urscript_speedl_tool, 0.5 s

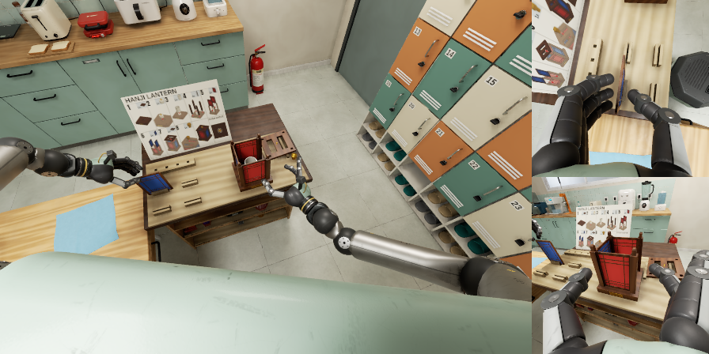R 41 633 398, -60 14 79, 80 -1 60, 85, tips 0 -52 145, 23 100 131, 0 50 147, -23 100 131. L -491 666 418, 50 80 33, 39 13 -91, 20, tips 0 20 145, 23 -18 146, 0 -17 147, -23 -18 147. Base. Head 6 58. Camera 850, 0 85 52, 100 0 0

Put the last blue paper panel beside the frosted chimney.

speedl(in_tool([0.000, 0.000, 0.000, 0.00, 0.00, 0.00]), a=5) # right
rq_move(83) # right
set_thumb([0.000, 0.000, 0.000]) # right
set_index([0.000, 0.000, 0.000]) # right
set_middle([0.000, 0.000, 0.000]) # right
set_ring([0.000, 0.000, 0.000]) # right
speedl(in_tool([-0.002, 0.001, 0.011, 0.00, -0.01, -0.01]), a=5) # left
rq_move(213) # left
set_thumb([0.000, 0.000, 0.000]) # left
set_index([0.000, 0.000, 0.000]) # left
set_middle([0.000, 0.000, 0.000]) # left
set_ring([0.000, 0.000, 0.000]) # left
set_base([0.000, 0.000, 0.000])
set_head([0.00, 0.00])
